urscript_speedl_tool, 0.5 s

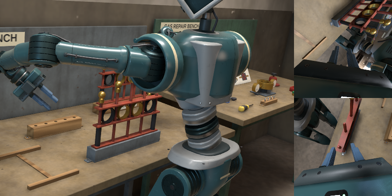R 84 411 1690, -13 82 -56, -98 0 22, 48. L -283 462 1340, 78 62 8, 62 -78 9, 26. Base. Camera 700, 3 29 96, 99 -12 0

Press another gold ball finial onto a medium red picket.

speedl(in_tool([-0.219, -0.088, 0.003, 0.00, 0.00, 0.00]), a=5) # right
rq_move(144) # right
speedl(in_tool([0.000, 0.000, 0.000, 0.00, 0.00, 0.00]), a=5) # left
rq_move(194) # left
set_base([0.000, 0.000, 0.000])
